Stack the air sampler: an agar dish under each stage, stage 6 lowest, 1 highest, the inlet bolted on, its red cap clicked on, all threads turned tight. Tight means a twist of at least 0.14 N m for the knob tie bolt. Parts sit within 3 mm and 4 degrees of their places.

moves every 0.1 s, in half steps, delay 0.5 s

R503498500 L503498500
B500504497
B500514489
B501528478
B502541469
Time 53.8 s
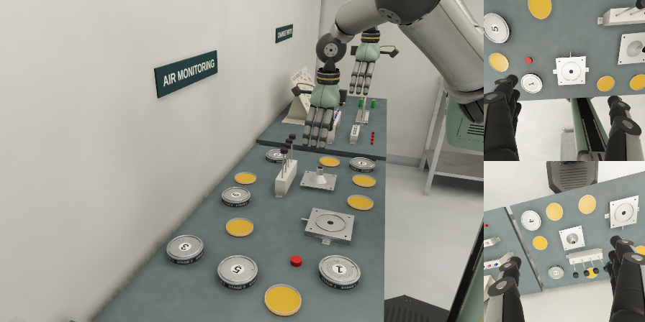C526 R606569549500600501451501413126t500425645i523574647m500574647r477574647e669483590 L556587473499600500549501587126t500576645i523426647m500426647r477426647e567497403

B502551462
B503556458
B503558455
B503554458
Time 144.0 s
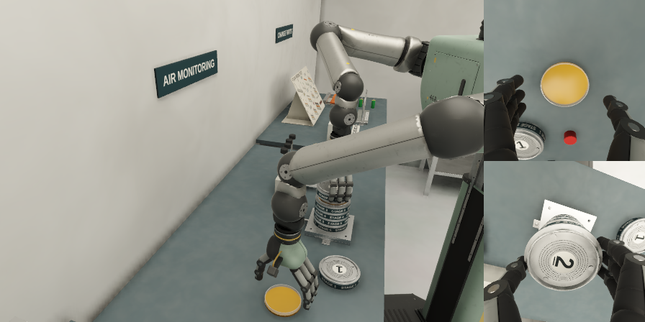C526 R569634478500600501501501400102t500438645i523553647m500558647r477553647e568529543 L524656404500600500415500553117t500569645i523433647m500433647r477433647e583545375

hold
hold
hold
R502502501t500518501i500495500m500486501r500492501
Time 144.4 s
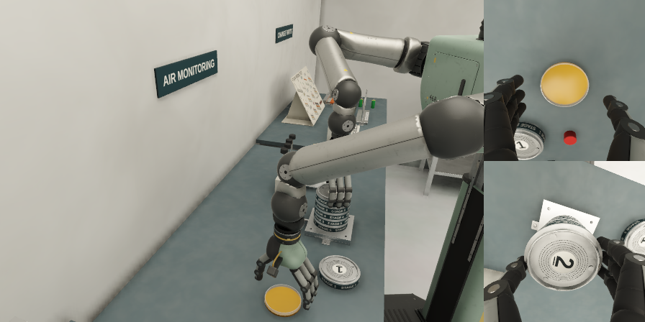C526 R569637477500600501501501400102t500438645i523553647m500558647r477553647e568531542 L524656404500600500415500553117t500569645i523433647m500433647r477433647e583545375

Rt500510503i500508501m500494502r500503501
Rt500498503i500524497m500505502r500526497
Rt500491502i500539489m500512501r500540489
Rt500489500i500536486m500509500r500538486
Rm500510499r500525487
Rt500494499i500511493m500506499r500512492
Rt500495498i500508494r500508494
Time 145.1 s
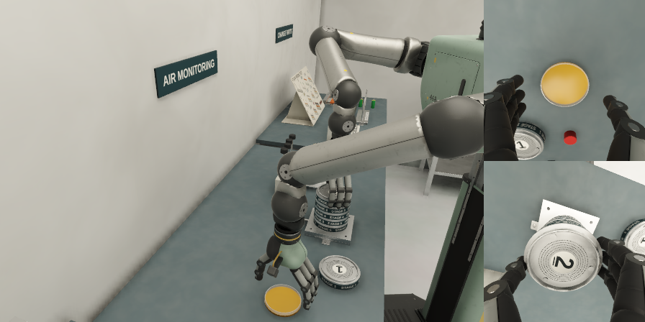C526 R569637478500600501501501400102t500438645i523555647m500558647r477554647e568531542 L525656404500600500415500553117t500569645i523433647m500433647r477433647e583545375

Ri500506495r500505496
R502492504t500502499m500497500 L502506501t500495500i500503500m500503500r500504500
R500480503t500506500m500493500 L503524500t500492500i500506500m500507500r500507500
R502468501t500510500m500490500 L506534499497502500500t500489500i500509500m500510500r500510500
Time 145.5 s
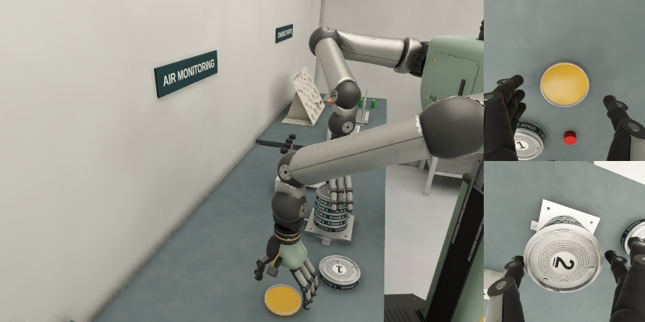C526 R569638477501600501501501400125t500428646i523595635m500571647r477596634e568532542 L524656404500600500415500553117t500569645i523433647m500433647r477433647e583545375

R503460503t500511499m500489499 L503532500t500490500i500511500m500511500r500511500
R505460517t500509499m500489499 L502524501i500511500m500511500r500511500
R504464539499504502500t500508499m500490499e512470536 L502516501t500495500i500511500m500511500r500512500
R506472566500508500500t500506500m500490500e515476564 L503508503t500495500i500511500m500512500r500512500
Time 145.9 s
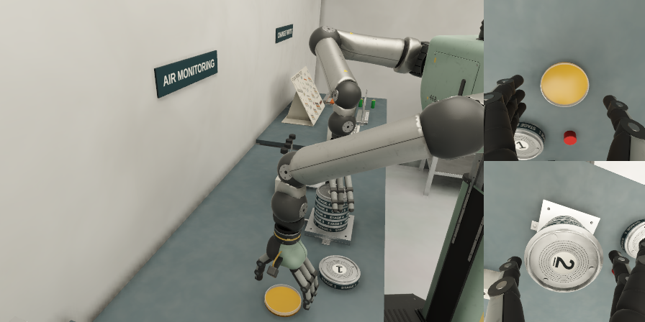C526 R569637478500600501501501400126t500427645i523602630m500572647r477603629e568530542 L524657404500600500415500553114t500566645i523435647m500435647r477435647e582547375

R508478592500512500500t500506500m500489500e521486589 L503504503t500494500i500511500m500512500r500512500
R510484608500514500500t500506500m500488500e528492605 Lt500505500i500512500m500499500r500511500
R511490614500514500500t500508500m500488500e537496610 Lt500501500i500499500m500501500r500501500
R511498614500514500500t500508500m500488501e544504608 Lt500495500i500498500m500502500
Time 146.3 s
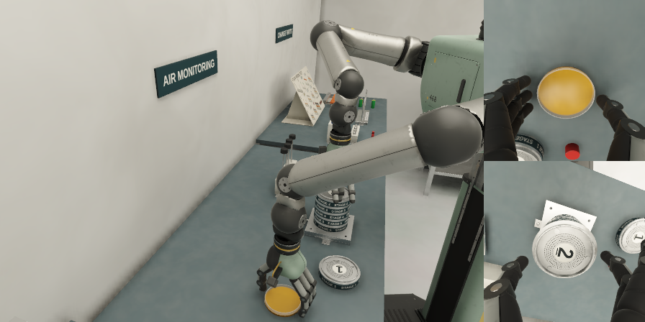C526 R569629479500600501501501400102t500438645i523602629m500558646r477603629e570525547 L525664403500600499415501553091t500556645i523447647m500448647r477448647e582551377

R512508613500514500500t500509500m500495501e549512604 Lt500488501i500498500m500504500r500499500
R512520610500514500500t500509500m500495500 Lt500486501i500503500m500505500r500502500
R513534608502514501500t500509500m500497500 Lt500489501m500506500r500504500
R511546604503514500500t500509500 L505488504t500487500i500507500m500510500r500508500
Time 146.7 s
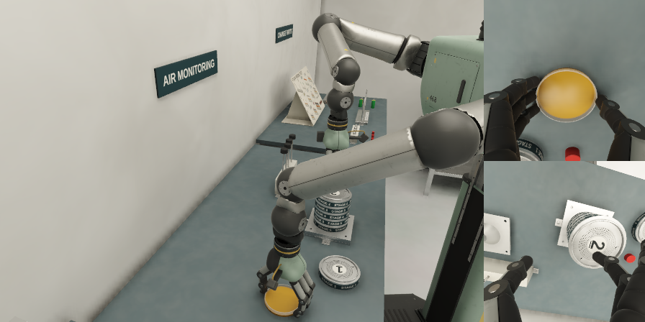C526 R571625496500600501493501400086t500444645i523602629m500548646r477603629e574522563 L525665403500600499415501553086t500557645i523458647m500452647r477458647e582551377

R508552599501514498500t500509500m500498500 L508474509m500511500
R505552592500514500500t500501499i500499501m500494499e558536562 L516458521
R507548583502512501500t500500499i500501500m500499500e552530550 L530448540
R507538568502510501500t500502500e544526538 L537438556
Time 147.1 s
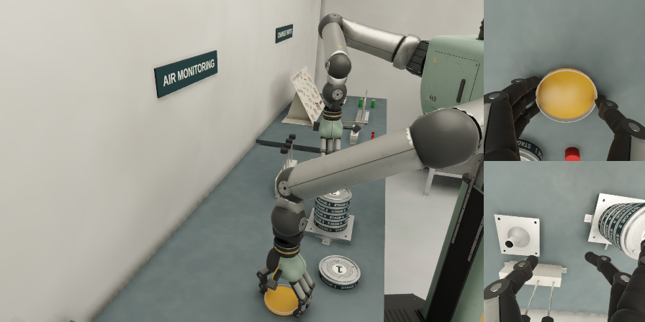C526 R573626520500600500483500402068t500452645i523602629m500538647r477603629e585525587 L525665404500600499415501553085t500555645i523456647m500452647r477457647e581551377

R507528549500508500500t500504500e534526528 L545430565501498498500
R506516528e520516516 L550430572
Rt500502500e506510505 L550434574
R502500501 L549438576
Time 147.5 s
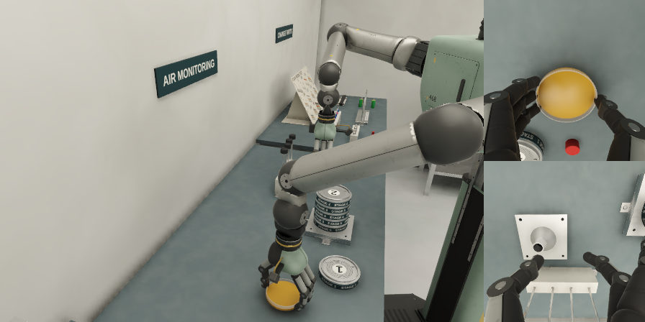C526 R574637542501600500472500404056t500461645i523602629m500535647r477603629e598533603 L526660406500600499415501553084t500555645i523457647m500452647r477458647e582548376

L551438580
L554442582e486466533
L554448585501500498500e486454540
L554454590e482454555
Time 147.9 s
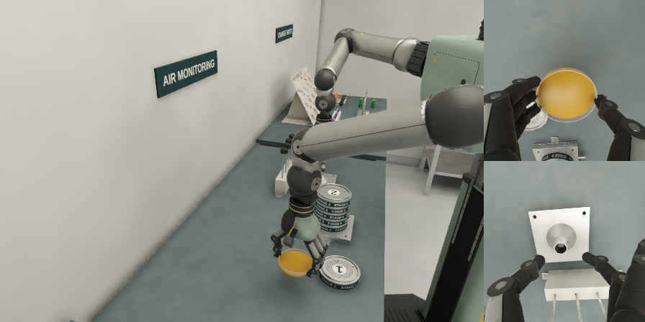C526 R576644554501600500467500406054t500463645i523601630m500534647r477603629e607539611 L537644421500600499415500553084t500555645i523458647m500453647r477458647e584538374

L551464593e478470562
L552474598e476486568
L554484598e476492574
L554490590e483478579
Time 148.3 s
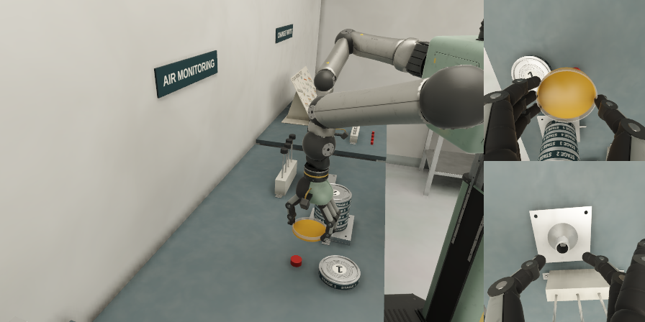C526 R575644554501600500467500406054t500463645i523601630m500534647r477603629e606539611 L548632438500600499415500553084t500555645i523458647m500453647r477458647e581530380

L551496583e487476577
L542500562
L534502543
L521502522
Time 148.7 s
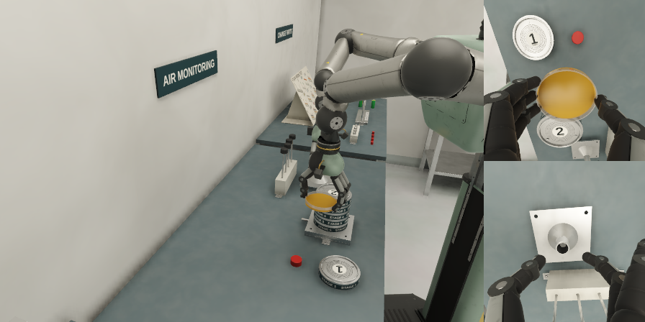C526 R575644554501600500467500406054t500463645i523601630m500534647r477603629e606539611 L559625458500600499415500553084t500555645i523458647m500453647r477458647e577525395

L509500508
hold
hold
hold
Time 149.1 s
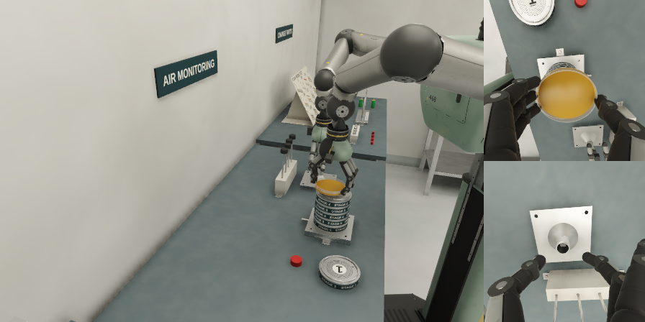C526 R575644554501600500467500406054t500463645i523601630m500534647r477603629e606539611 L569625474500600498415501553084t500555645i523458647m500453647r477458647e574522408

hold
hold
R501498496 L501498496
hold
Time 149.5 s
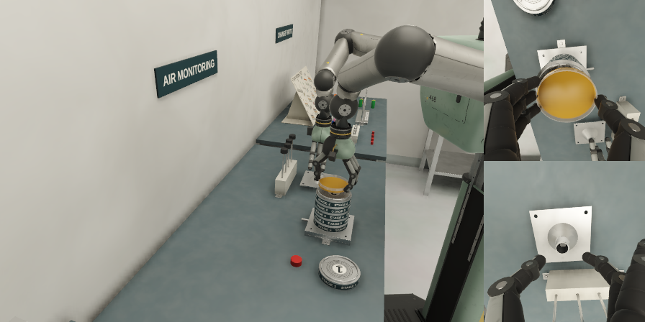C526 R575644554501600500467500405054t500463645i523601630m500534647r477603629e606539611 L571625476500600499415501553084t500555645i523458647m500453647r477458647e574523409

L501498496
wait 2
L510510500501500498500
L514520501
L513522500
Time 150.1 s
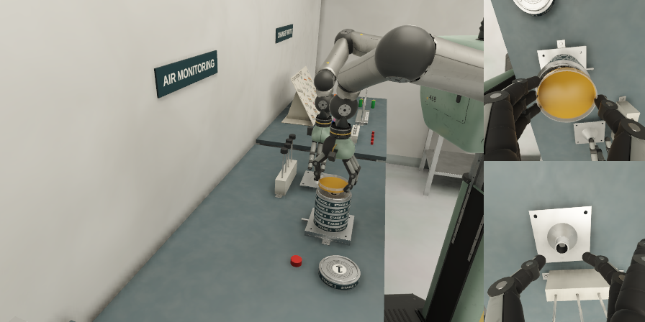C526 R575644553501600500467500406054t500463645i523601630m500534647r477603629e606539610 L571625476500600499415501553084t500555645i523458647m500453647r477458647e574523409

L507516498
L503512497
L501508498500500500500
L501506498
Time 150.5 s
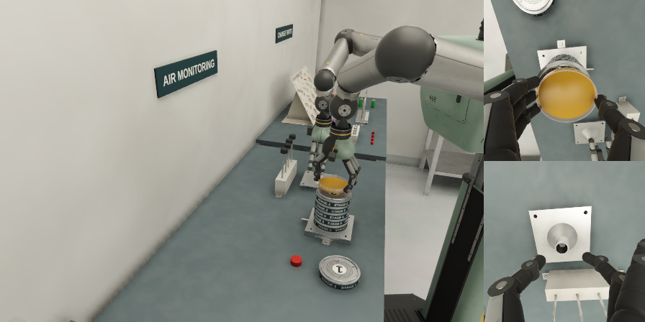C526 R575644553501600500467500406054t500463645i523601630m500534647r477603629e606539610 L572627476501600499415501553084t500555645i523458647m500453647r477458647e574524409

L503504497
L503504497
hold
hold
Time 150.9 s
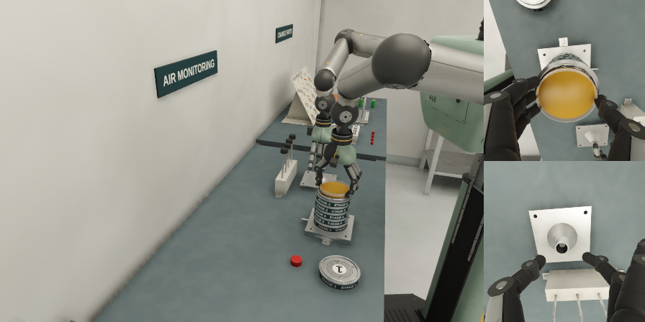C526 R575644553501600500467500406054t500463645i523601630m500534647r477603629e606539610 L572630476501600499415501553084t500555645i523458647m500453647r477458647e573527410

L503500497t500493501i500503500m500505500r500503500
L503498497t500500501i500500501m500500501r500500501
Lt500501500i500499500m500499500r500499500
Li500499500m500499500
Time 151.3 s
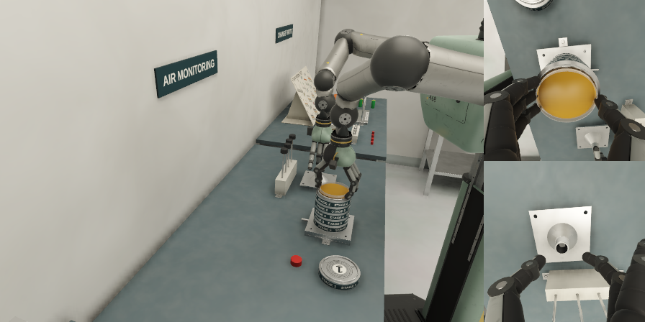C526 R575644553501600500467500406054t500463645i523601630m500534647r477603629e606539610 L572631476501600499415501553086t500556645i523457647m500452647r477457647e573527410

Lt500501500i500499500m500499500r500499500
L503498500t500501500i500498500m500499500r500498500
L503492500t500504500i500495500m500495500r500494500
L503484500t500506500i500488500m500492500r500488500
L503476497t500507499i500486499m500489499r500486499
L499470494t500508499i500485499m500488499r500486499
L494468479t500509500i500487499m500488499r500487499
L487472456t500511500i500487500m500489500r500488500
L480484430t500510500i500488500m500493501r500489500
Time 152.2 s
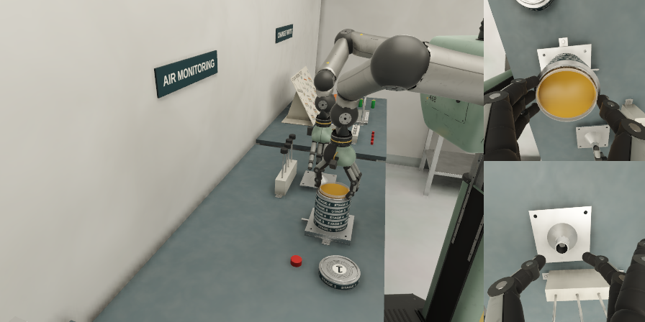C526 R575644553501600500467500405054t500463645i523601630m500534647r477603629e606539610 L572630477501600499415501553092t500559645i523454647m500449647r477453647e573526410

L476498409m500493500r500492500
L478522400i500496500r500495500e522506422
L486542406
L494562415
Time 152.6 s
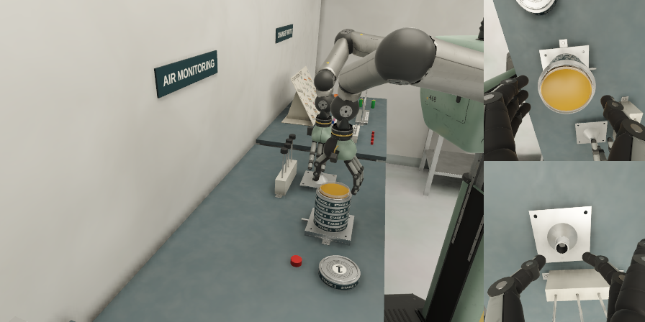C526 R575644553501600500467500406054t500463645i523601630m500534647r477603629e606539610 L571624474501600499415501553115t500567645i523437647m500435646r477437647e575522404

L500574423
L502576424500500503500
L500574423
L501564426
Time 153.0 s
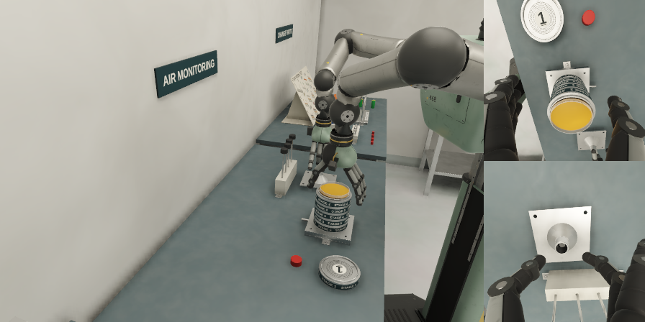C526 R575644553501600500467500405054t500463645i523601630m500534647r477603629e606539610 L566626455501600500415501553126t500575645i523426647m500426646r477426646e580524387

L499550435
L497536449499500502500e519538467
L498524465
L499512482
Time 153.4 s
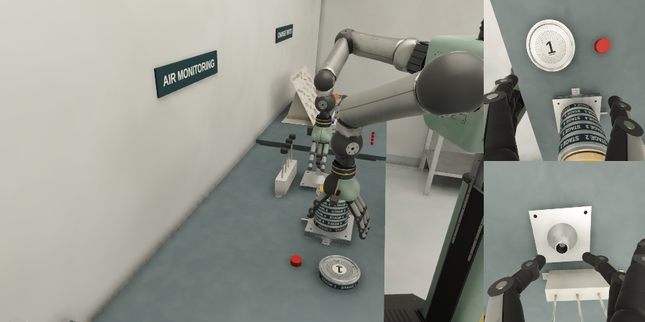C526 R575644553501600500467500406054t500463645i523601630m500534647r477603629e606539611 L565640441501600500415501553126t500576644i523426647m500426646r477426647e582531378

hold
hold
hold
hold
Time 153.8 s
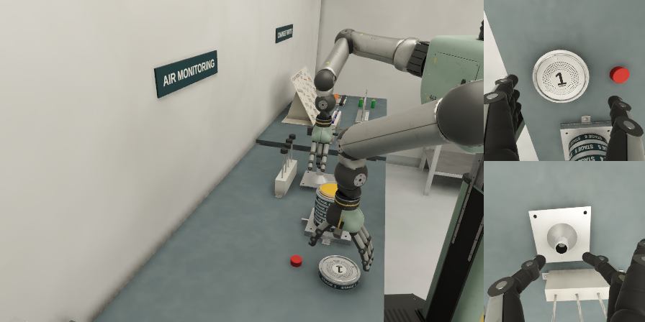C526 R575644553501600500467500406054t500463645i523601630m500534647r477603629e606539611 L564652426500600500415500553126t500576644i523426647m500426646r477426647e588541367

hold
L502498501
hold
hold
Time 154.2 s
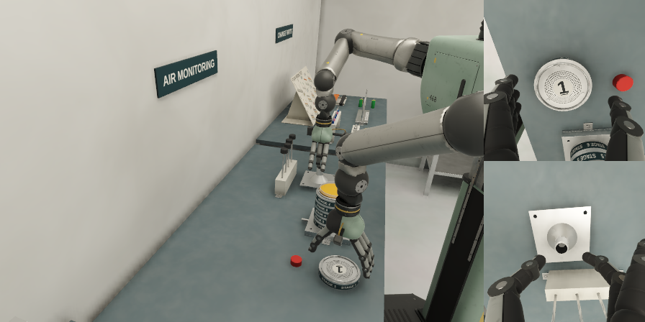C526 R575644553501600500467500406054t500463645i523601630m500534647r477603629e606539611 L564653425500600500415500553126t500576644i523426647m500426646r477426647e588541367

hold
L507520498t500495500i500504500m500504500r500504500
L510540498t500492500i500507500m500508500r500507500
L508548496t500489500i500510500m500511500r500510500
R501498498 L503540497t500489500i500510500m500511500r500510500
L501526498t500491500i500511500m500511500r500511500
L501514498t500492500i500510500m500511500r500511500
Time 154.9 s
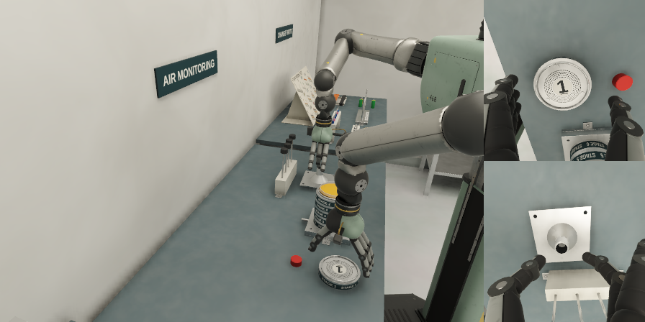C526 R575644553501600500467500406054t500463645i523601630m500534647r477603629e606539611 L564653425500600500415500553126t500576644i523426647m500426646r477426647e588542367

L503506500t500503500i500510499m500501500r500511499
L503504500t500507500i500510499m500499500r500511499
L501502498500500500500t500503501i500499500m500502501r500499500
Lt500490502i500499501m500506501r500499501
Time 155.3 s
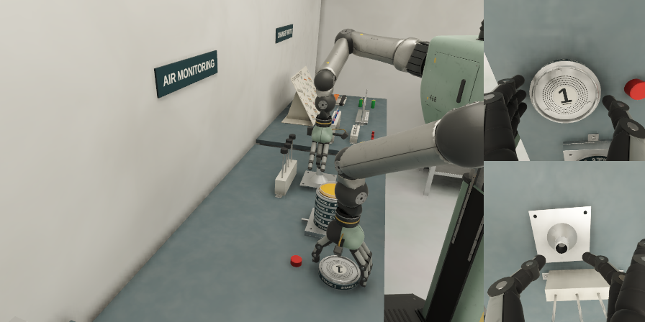C526 R575644553501600500467500406054t500463645i523601630m500534647r477603629e606539610 L565663425501600500415500553108t500564645i523438647m500438647r477437647e587548369

Lt500478503i500504501m500511501r500501501
Lt500475502i500509501m500513501r500510501
Lt500479502m500514501r500512501
L503496500t500479501i500513500m500518501r500515500
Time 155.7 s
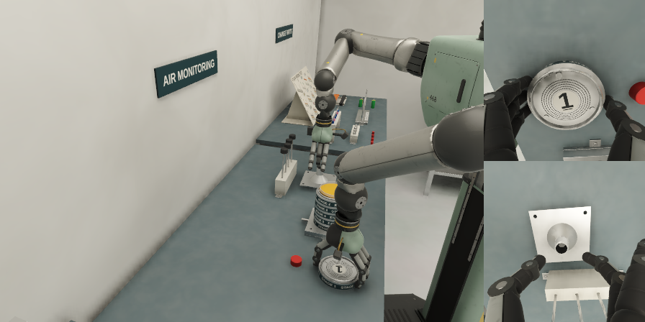C526 R575644553501600500467500406054t500463645i523601630m500534647r477603629e606539610 L565664425500600500415500553107t500566645i523447646m500441646r477448646e587548369

L502482501r500514500
L500464503
L502442507t500478501i500511500r500512500
L504424514
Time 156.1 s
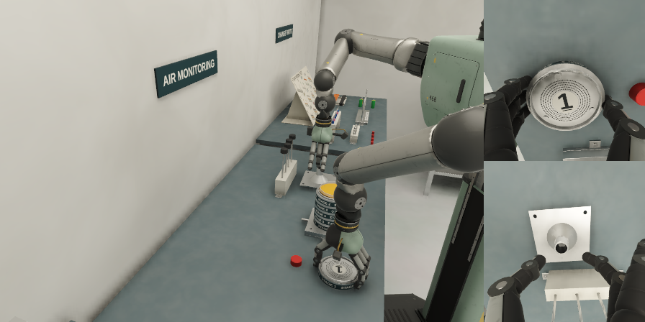C526 R575644553501600500467500405054t500463645i523601630m500534647r477603629e606539610 L565664425500600500415500553102t500562646i523446647m500442647r477446647e587548369

L506408528e497444510
L505400538
L507400549
L510410557501500498500
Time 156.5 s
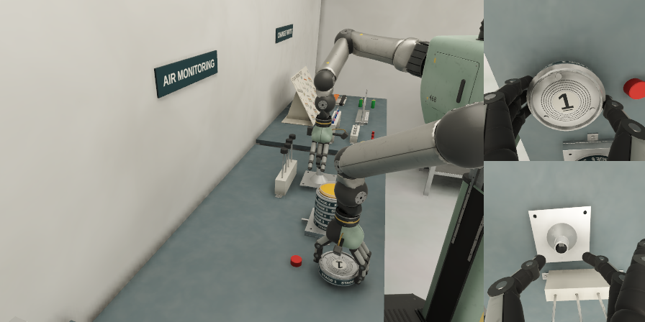C526 R575644553501600500467500406054t500463645i523601630m500534647r477603629e606539610 L565657426500600500415500553102t500563645i523448647m500443647r477447647e588545368

L513418570
L517428578
L519446590e469464573
L520464599e469460593
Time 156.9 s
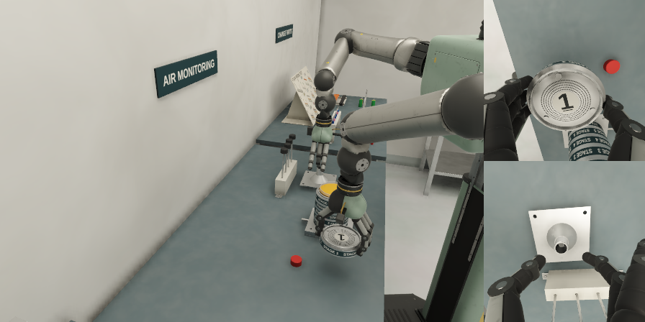C526 R575644553501600500467500406054t500463645i523601630m500534647r477603629e606539610 L566637433500600499415500553102t500563645i523448647m500443647r477447647e587533370

L519482603e471464600
L521494602e472482601
L518500592e477496592
L512502577
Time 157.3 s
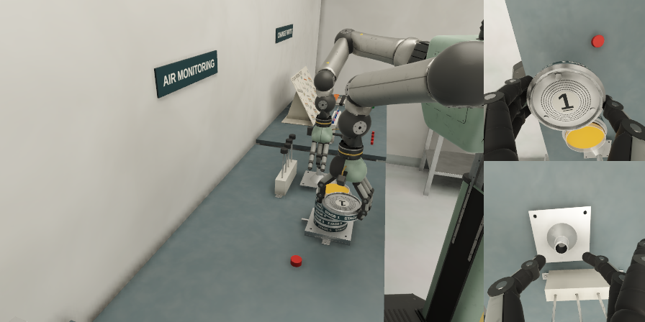C526 R575644553501600500467500406054t500463645i523601630m500534647r477603629e606539610 L569623449500600500415500553102t500563645i523448647m500443647r477447647e582524382

L509504559
L507502539
L503500518
hold
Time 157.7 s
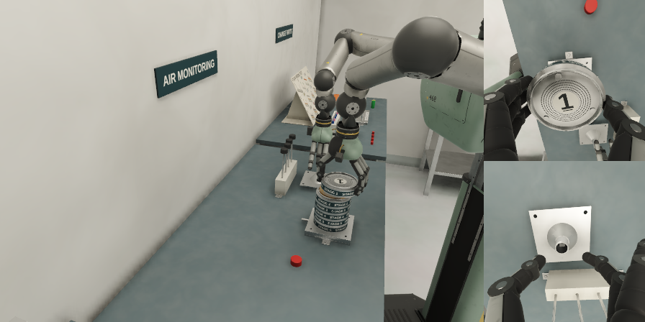C526 R575644553501600500467500406054t500463645i523601630m500534647r477603629e606539610 L573621468500600499415501553102t500563645i523448647m500443647r477447647e577519399

hold
hold
hold
hold
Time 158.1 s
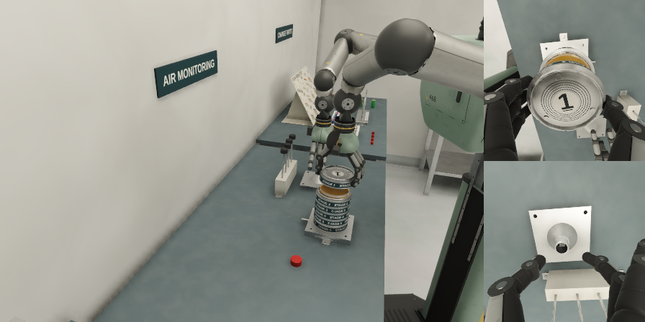C526 R575644553501600500467500405054t500463645i523601630m500534647r477603629e606539610 L574622480500600499415501553102t500563645i523448647m500443647r477447647e575520412

hold
L503498497
hold
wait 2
L494510485501500498500
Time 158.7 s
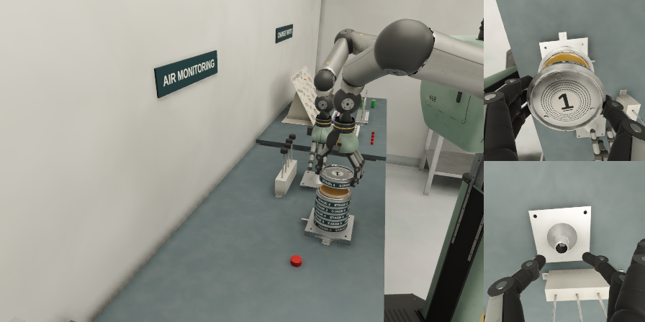C526 R575644553501600500467500406054t500463645i523601630m500534647r477603629e606539610 L574622480500600500415500553102t500563645i523448647m500443647r477447647e575520412

L487522471500500497500
L490528477
L498526490
L501522498
L503516500
L504514498
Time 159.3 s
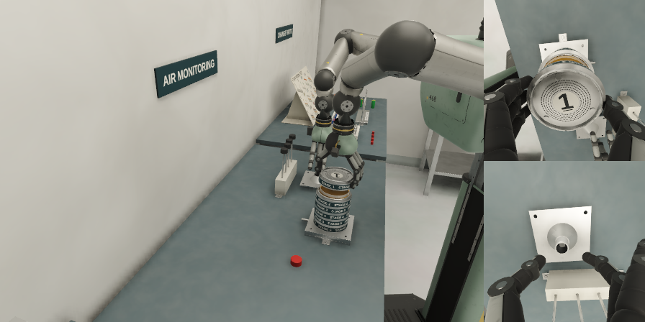C526 R575644553501600500467500406054t500463645i523601630m500534647r477603629e606539610 L572624478501600500415501553102t500563645i523448647m500443647r477447647e574522410

L503510497
hold
hold
hold
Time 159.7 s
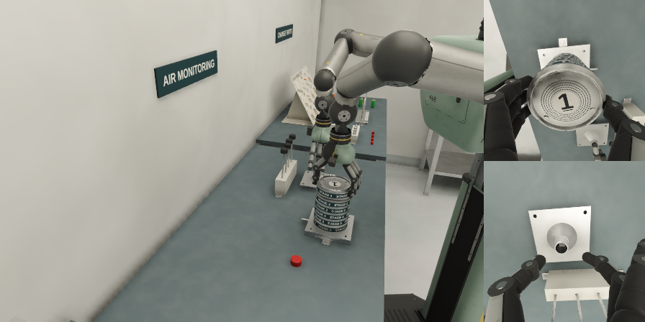C526 R575644553501600500467500406054t500463645i523601630m500534647r477603629e606539610 L572630477502600499415502553102t500563645i523448647m500443647r477447647e573525410

L503502497t500482502i500505500m500514501r500505500
Lt500490503i500496501m500506502r500492501
Lt500502502i500474497m500497502r500476498
Lt500511501i500460489m500486501r500462491
Lt500514499i500462486m500489500r500460483
Lt500509499i500474487m500488498r500476487
Li500486490r500486490
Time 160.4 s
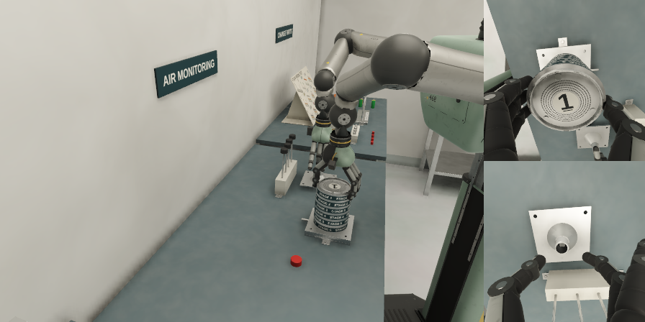C526 R575644553501600500467500406054t500463645i523601630m500534647r477603629e606539610 L572631477501600500415501553102t500563645i523446647m500442647r477446647e573526410

Lt500502499i500492494m500496499r500492494
hold
R506508499t500503500m500496500 L501490498t500497500m500504500
R510526503500500503500t500507500m500493500 L501478498t500493500m500508500
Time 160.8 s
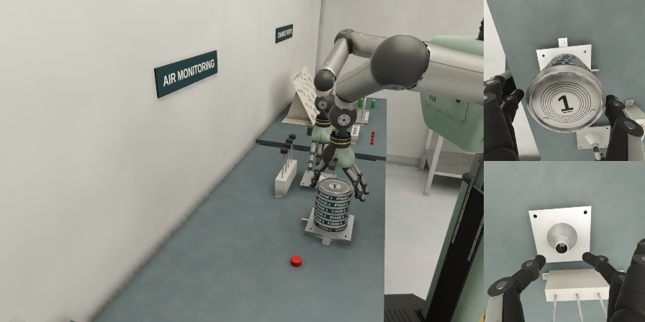C526 R575644553501600500467500405054t500463645i523601630m500534647r477603629e606539610 L572632476502600499415502553126t500574645i523406635m500430647r477405635e573527410

R512538504t500510500m500490500e500532500 L503468500t500490500m500511500
R507538501502500501500t500512500m500488500e496534499 L503460500t500489500m500511500
R503530500t500512500m500488500 L502454491501504498500t500491500m500511500
R500518497t500512500m500488500 L496450476501512498500t500492500m500511500e513462474
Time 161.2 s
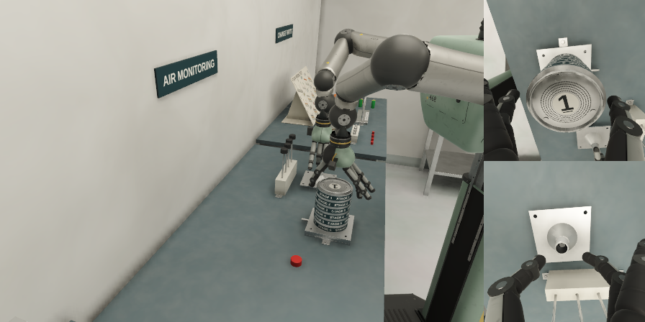C526 R575645553501600500467500405053t500463645i523601630m500534647r477603629e606539610 L572631476502600499415502553126t500575645i523397629m500427647r477397629e573526410

R503510497t500511500m500494500 L497450453502522501500t500494500m500511500
Rt500502499i500501499m500494498 L497452431502528501500t500494500m500512500
Rt500513494i500499501m500477489r500497502 L499464412502532501500t500493499m500512500
Rt500524487i500496503m500461476r500494505 L502478399502536501500t500493499m500512500
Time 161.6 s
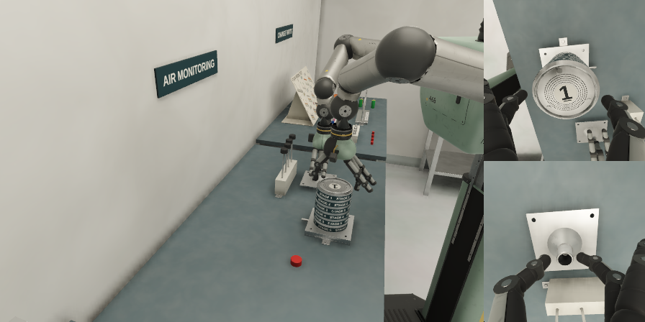C526 R577653554500600501467500405030t500474645i523601630m500522647r477603629e606545611 L572623476502600500416502554105t500563645i523398629m500440647r477398629e575522408

Rt500529484i500493506m500457471r500494505 L505492396500536500500t500492499m500512500
R501498498t500531484i500493506m500456471r500494505 L502494396499534502500t500492500m500512500
Rt500528486i500494505m500458474r500494505 L500494402499532502500t500491500m500512500e549496421
Rt500522490i500493505m500465481r500493505 L499494409500530503500t500490500m500505500e550496432
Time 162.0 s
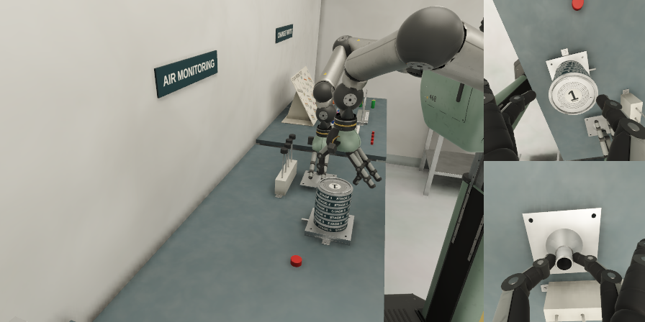C526 R577655554500600501467501405022t500479645i523601631m500519647r477603629e605545610 L571614465501600500426501567087t500557646i523398629m500452647r477398629e579515399

R503488497t500516494i500493505m500473488r500493505 L501494429500526500500t500490500m500505500
R503474493t500515494i500495503m500475489r500493504 L503494448500518500500t500491500
R505454481500502500500t500518493i500499501m500470486r500494504 L502496468499510502500t500490500
R509436466t500521491i500501499m500466482 Lt500493500
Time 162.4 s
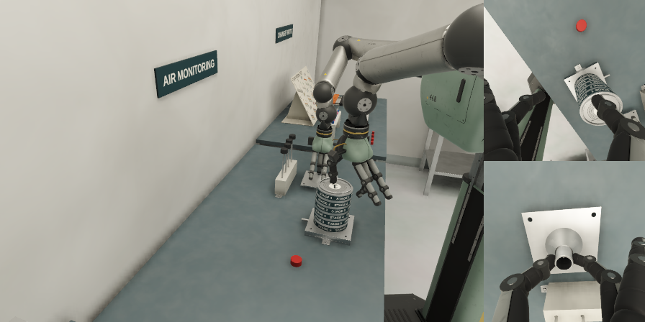C526 R577655554500600501467500405018t500481644i523594637m500517646r477595636e605545610 L570612440501600500449500586063t500548645i523398629m500467647r477398629e591513374

R511422452t500524489m500462478r500496502 Lt500492499i500501501m500513497r500501501
R508412442t500527486m500459474r500499500e466448469 Lt500499500i500500499m500501500r500500499
R503410436500502500500t500530484m500455470e460440460 Lt500497500m500498500
R500408430m500456470r500498501e458434450 Lt500497500m500494501
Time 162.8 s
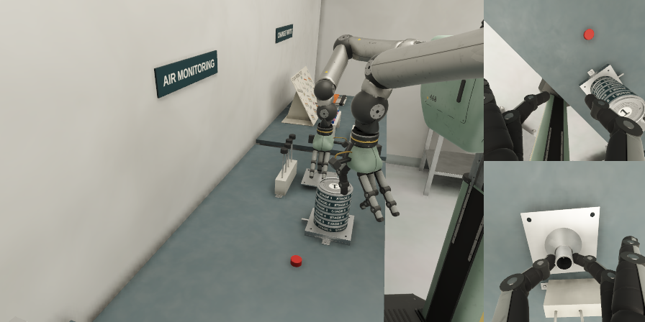C526 R577650552499600501467500406019t500480644i523585642m500517646r477587641e605543610 L570611429500600500461500592048t500538645i523398629m500472647r477398629e598513365

R494412428i500505497r500496502e458426443 Li500496496r500496496
R488418426e461418430 Li500496496r500496496
R480426422501502498500e462424426 Li500496496r500496496
R476434416e462440423 L501498498i500496496r500496496
